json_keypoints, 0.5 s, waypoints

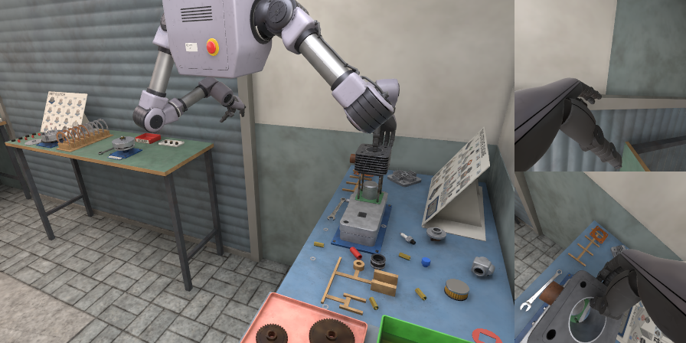R 329 -411 249, -35 -4 -94, 92 18 -35, 25, tips 15 28 124, 22 67 125, 5 68 126, -12 66 122, -31 62 109. L 344 283 285, 24 63 -74, -96 26 -8, 96, tips 15 12 123, 26 -105 124, 5 -106 125, -16 -106 122, -40 -102 103. Base. Camera -826 -758 707, 72 56 -42, 59 -80 -6
{"right": {"points": [370.3, -405.7, 362.0, 308.4, -414.7, 257.2, 349.5, -406.6, 241.8], "thumb": [15.0, 28.1, 123.6], "index": [22.3, 67.5, 125.4], "middle": [5.0, 68.1, 125.6], "ring": [-12.5, 66.4, 121.6], "little": [-31.2, 61.8, 109.4]}, "left": {"points": [315.1, 206.5, 373.5, 287.8, 297.7, 280.2, 399.3, 267.3, 289.9], "thumb": [15.0, 12.0, 123.1], "index": [25.9, -105.4, 124.4], "middle": [5.0, -106.2, 125.3], "ring": [-16.1, -106.3, 121.7], "little": [-39.7, -102.0, 103.2]}, "base": [0.0, 0.0, 0.000]}

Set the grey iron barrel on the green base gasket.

{"right": {"points": [373.4, -405.8, 313.8, 316.0, -413.9, 207.6, 343.1, -408.5, 196.7], "thumb": [21.8, 75.3, 96.2], "index": [20.2, 38.1, 113.3], "middle": [5.0, 50.2, 118.1], "ring": [-11.5, 59.1, 119.5], "little": [-31.4, 61.7, 109.4]}, "left": {"points": [315.8, 205.6, 373.6, 288.6, 296.8, 280.2, 400.1, 266.3, 290.0]}, "base": [0.0, -0.1, 0.000]}
